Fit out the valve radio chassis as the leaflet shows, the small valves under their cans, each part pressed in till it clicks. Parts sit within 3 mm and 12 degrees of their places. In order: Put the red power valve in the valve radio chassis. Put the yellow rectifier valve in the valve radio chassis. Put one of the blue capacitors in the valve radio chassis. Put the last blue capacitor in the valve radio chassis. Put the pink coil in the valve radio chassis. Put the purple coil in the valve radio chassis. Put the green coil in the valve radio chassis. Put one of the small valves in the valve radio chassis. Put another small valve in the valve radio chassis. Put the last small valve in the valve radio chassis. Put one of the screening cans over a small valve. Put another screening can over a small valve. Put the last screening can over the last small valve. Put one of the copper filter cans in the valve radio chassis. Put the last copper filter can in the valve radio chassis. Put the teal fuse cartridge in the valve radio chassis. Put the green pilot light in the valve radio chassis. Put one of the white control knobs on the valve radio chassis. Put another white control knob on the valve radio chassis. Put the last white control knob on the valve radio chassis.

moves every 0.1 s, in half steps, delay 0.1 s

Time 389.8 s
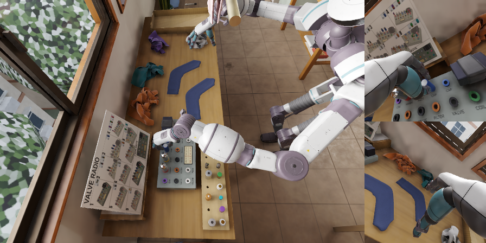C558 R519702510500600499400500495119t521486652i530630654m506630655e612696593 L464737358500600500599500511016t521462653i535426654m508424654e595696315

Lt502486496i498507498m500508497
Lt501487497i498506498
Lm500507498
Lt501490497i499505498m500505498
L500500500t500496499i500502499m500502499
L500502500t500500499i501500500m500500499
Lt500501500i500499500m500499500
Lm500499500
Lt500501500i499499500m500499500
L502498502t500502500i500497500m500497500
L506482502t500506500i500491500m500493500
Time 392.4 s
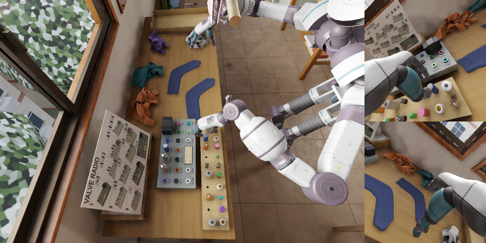C558 R519702510500600499400500495119t521486652i530630654m506630655e612696593 L519738376499600500599501511035t522470653i534413655m509414654e622698293

hold
hold
L500518500
L500536500i500502500m500502500
L500544500t500496501i500506500m500505500
L500538500t500493501i500509500m500508500
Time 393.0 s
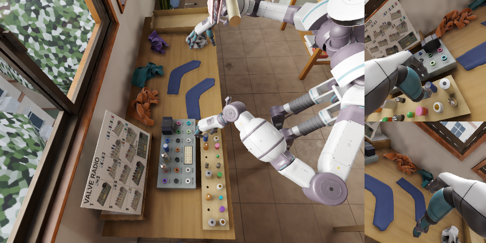C558 R519702510500600499400500495119t521486652i530630654m506630655e612696593 L519742376500600500599500511035t522470653i534414655m509414654e623699293

L500522500t500490500i500511500m500510500
L500508500t500489500i500506500m500505500
Lt499500500i500506500m500500499
Lt500496499i499502499m500502499
Lt501492497i499504498m500505498
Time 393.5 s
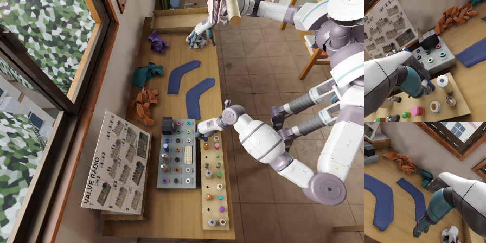C558 R519702510500600499400500495119t521486652i530630654m506630655e612696593 L519747376500600500599500511020t522463654i534423655m509422655e624701294

Lt501490497
hold
Lt501492498
L500496500
L500482500e496488498
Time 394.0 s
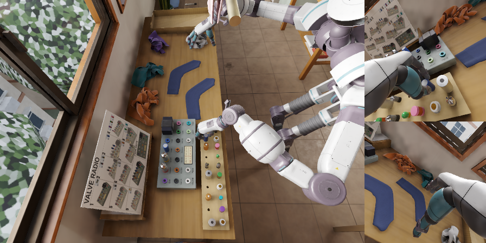C558 R519702510500600499400500495119t521486652i530630654m506630655e612696593 L519747376500600500599500511019t522463653i534423655m509422654e624702294

L500464500e492480499
L498442500e488478501
L490426499e482474503
L464420497e465474515
L433426495e450476526
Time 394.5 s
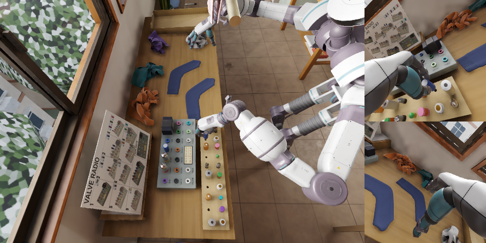C558 R519702510500600499400500495119t521486652i530630654m506630655e612696593 L518736376500600500599500511019t522463653i534423655m509422654e621697293

L407444495e437484539
L389462494e431486547
L383478493t501491498i499505499m500505498
L381484491t501490497
L385492491t501489497i499506499m500506498
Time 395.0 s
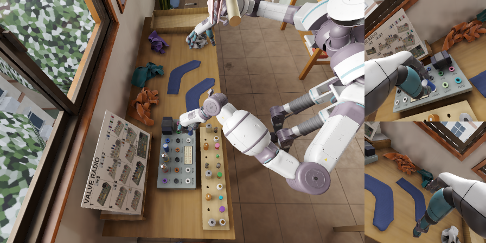C558 R519702510500600499400500495119t521486652i530630654m506630655e612696593 L497723375501600500599499511019t522463653i534423655m509422654e606693303

L391494492i499506498
L407504495e452490550
L423512496m499506498
L450522496
L472526498
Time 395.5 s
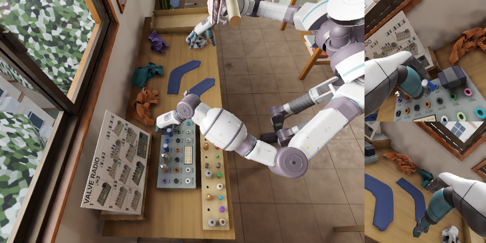C558 R519702510500600499400500495119t521486652i530630654m506630655e612696593 L468722372501600501599499511018t522462653i534424655m509423654e591691318

L488520497
Lt501493498i499504499m500504498
hold
Lt501492498
L500502502m500503499
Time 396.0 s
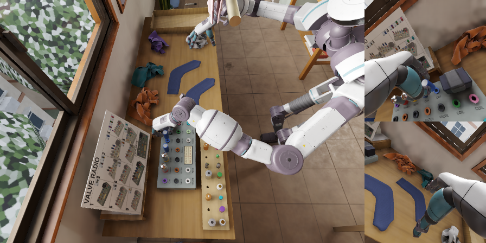C558 R519702510500600499400500495119t521486652i530630654m506630655e612696593 L464726372500600500599500511019t522463653i534424655m509423654e590692320

L500518500
L498534500498500502500
L498542500
L498538502
L500528500
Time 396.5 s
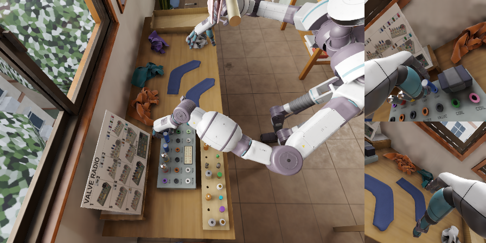C558 R519702510500600499400500495119t521486652i530630654m506630655e612696593 L464731372499600499599501511019t522463653i534424655m509423654e590695320

L502520500
L500512500
L500508500
hold
hold
